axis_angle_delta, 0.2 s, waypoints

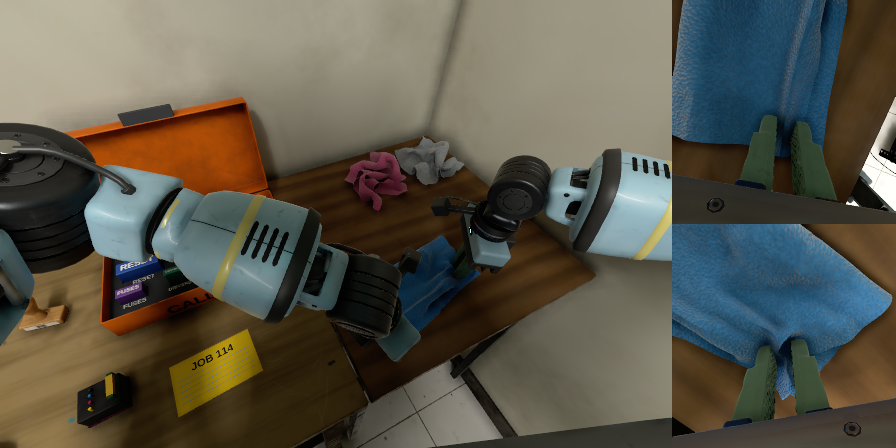R 486 -276 816, 2 9 -100, 97 -23 0, 14. L 381 -114 818, 18 -29 -94, -86 -51 0, 14. Base. Head -6 49. Camera 192 -8 1306, 66 -7 -75, -10 -100 0

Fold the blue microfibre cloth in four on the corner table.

right position: 0.0 -0.1 -0.1; rotation: 0.02 -0.94 -0.35 0.1; gripper: 1.6
left position: -0.2 -0.2 0.0; gripper: 1.4
base: 0.0 0.0 0.0
